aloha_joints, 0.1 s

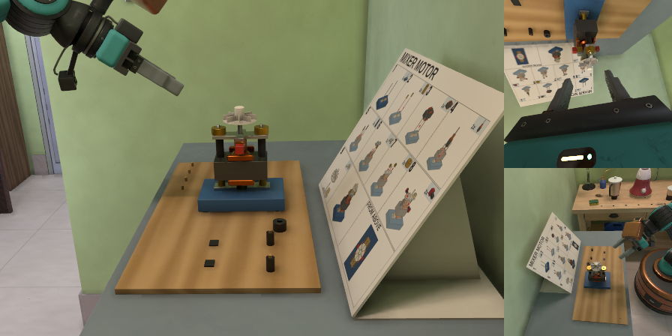R joints -32 -15 110 -23 36 29, 605 281 235, 77 21 -60, -27 96 0, 60. Camera 691 -532 379, 5 94 -34, 100 -6 -3
[-0.561, -0.267, 1.913, -0.407, 0.624, 0.514, 0.54]

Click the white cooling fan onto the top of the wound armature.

done
